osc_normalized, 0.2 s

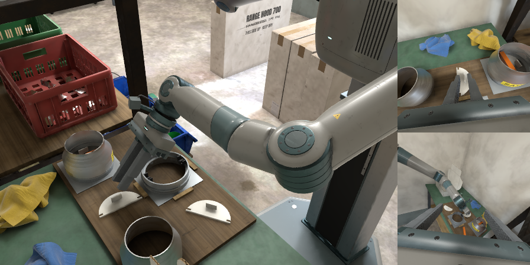R 375 -364 436, 57 71 -41, 81 -56 17, 128. L 693 -149 73, 67 2 -74, 3 -100 0, 22. Camera 841 460 707, -41 -66 -63, -85 53 -1

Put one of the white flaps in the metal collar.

[0.000, 0.000, 0.000, 0.000, 0.000, 0.000, -1.00, 0.056, -0.002, -0.110, 0.000, 0.000, 0.000, 0.65]
